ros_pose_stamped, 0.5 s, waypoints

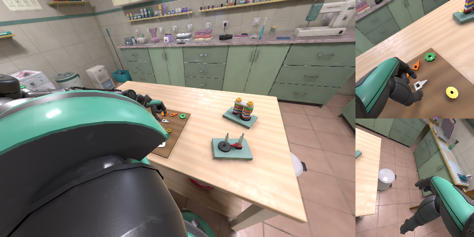R 417 -107 1144, 0 0 -100, 100 0 0, 96, tips 15 -12 123, 21 106 124, 4 106 125, -13 107 122, -28 104 102. L 277 561 856, 11 -24 -97, -91 -40 0, 20, tips 15 -23 124, 15 -71 125, 7 -44 74, -10 -40 66, -21 -39 60. Base. Head 56 38. Camera 108 71 1291, 35 65 -67, 82 -56 -11
right_pose: {position: {x: 0.4167, y: -0.1070, z: 1.1438}, orientation: {x: -0.707, y: -0.707, z: 0.000, w: 0.000}}
right_gripper: {position: 0.0960}
right_thumb: {thumb_x: 0.0150, thumb_y: -0.0120, thumb_z: 0.1231}
right_index: {index_x: 0.0211, index_y: 0.1057, index_z: 0.1242}
right_middle: {middle_x: 0.0040, middle_y: 0.1063, middle_z: 0.1253}
right_ring: {ring_x: -0.0125, ring_y: 0.1067, ring_z: 0.1216}
right_little: {little_x: -0.0281, little_y: 0.1044, little_z: 0.1022}
left_pose: {position: {x: 0.2769, y: 0.5607, z: 0.8565}, orientation: {x: 0.830, y: -0.542, z: 0.111, w: 0.070}}
left_gripper: {position: 0.0199}
left_thumb: {thumb_x: 0.0147, thumb_y: -0.0227, thumb_z: 0.1241}
left_index: {index_x: 0.0150, index_y: -0.0712, index_z: 0.1253}
left_middle: {middle_x: 0.0067, middle_y: -0.0440, middle_z: 0.0744}
left_ring: {ring_x: -0.0096, ring_y: -0.0399, ring_z: 0.0660}
left_little: {little_x: -0.0209, little_y: -0.0394, little_z: 0.0596}
base: {forward: 0.0000, left: 0.0000, turn_left: 0.000}
head: {pan: 0.973, tilt: 0.666}

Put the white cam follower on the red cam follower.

right_pose: {position: {x: 0.4169, y: -0.1072, z: 1.1437}, orientation: {x: -0.707, y: -0.707, z: 0.000, w: 0.000}}
right_thumb: {thumb_x: 0.0149, thumb_y: -0.0120, thumb_z: 0.1231}
left_pose: {position: {x: 0.2719, y: 0.5724, z: 0.8523}, orientation: {x: 0.853, y: -0.506, z: 0.112, w: 0.066}}
left_thumb: {thumb_x: 0.0149, thumb_y: -0.0226, thumb_z: 0.1241}
left_index: {index_x: 0.0147, index_y: -0.0706, index_z: 0.1249}
left_middle: {middle_x: 0.0067, middle_y: -0.0440, middle_z: 0.0745}
left_ring: {ring_x: -0.0097, ring_y: -0.0401, ring_z: 0.0656}
left_little: {little_x: -0.0207, little_y: -0.0395, little_z: 0.0597}
base: {forward: 0.0002, left: 0.0001, turn_left: 0.000}
